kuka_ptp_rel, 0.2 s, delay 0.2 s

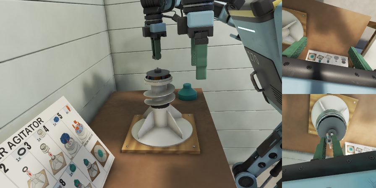R joints 140 23 -99 99 -67 87 -132, 465 -67 347, -1 0 -100, -43 90 1, 17. L joints 11 131 35 131 130 -75 53, 341 265 379, 0 0 -100, 0 100 0, 110. Torso joints 418. Base. Camera 394 762 507, 17 -92 -36, -99 -14 -9

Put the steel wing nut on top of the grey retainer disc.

R: PTP_REL {A1 -0.02, A2 -0.12, A3 -0.01, A4 -0.01, A5 -0.02, A6 -0.04, A7 0.10}
R: GRIP(0.0)
L: PTP_REL {A1 0.04, A2 -0.10, A3 -0.07, A4 0.01, A5 -0.05, A6 -0.03, A7 -0.05}
